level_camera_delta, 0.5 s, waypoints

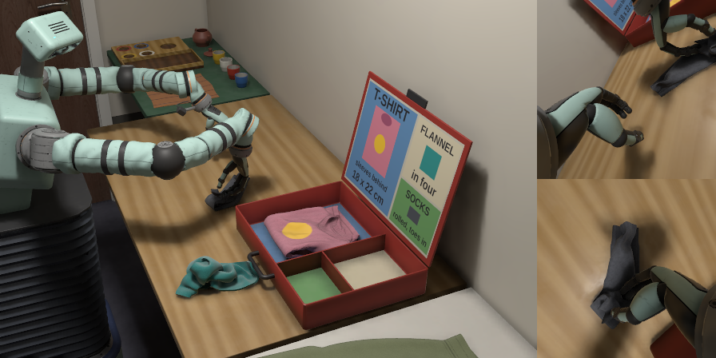R -147 1058 1735, -63 69 -36, 59 73 35, 26, tips 13 20 104, 18 59 105, 4 58 105. L -169 1011 1938, 0 100 0, -99 0 17, 35, tips 13 -16 105, 18 -63 105, 4 -63 105. Base. Camera 1882, -1 51 86, 100 2 0

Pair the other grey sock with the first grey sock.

R503477502511496482499t500499500i500501500m500501500 L500500499500500500501t500500500 B500500500
